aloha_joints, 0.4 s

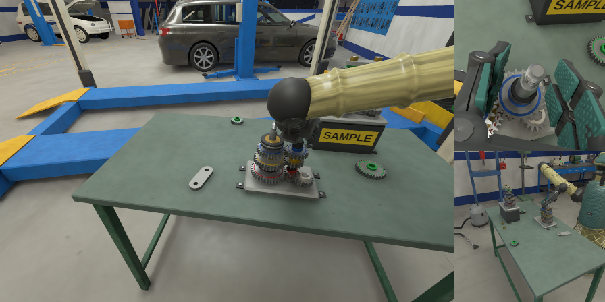R joints 154 52 44 137 -102 -93 -64, 589 -326 185, 53 -52 -67, -71 -71 0, 50. Torso joints 398. Base. Head -11 35. Camera 137 -18 484, 80 -16 -58, -20 -98 0
[2.685, 0.903, 0.772, 2.394, -1.784, -1.620, -1.117, 0.45, 0.398, 0.000, 0.000, 0.000, -0.198, 0.615]

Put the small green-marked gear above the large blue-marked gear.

[2.761, 0.894, 0.826, 2.325, -1.682, -1.656, -1.220, 0.45, 0.399, 0.000, 0.000, 0.000, -0.197, 0.615]
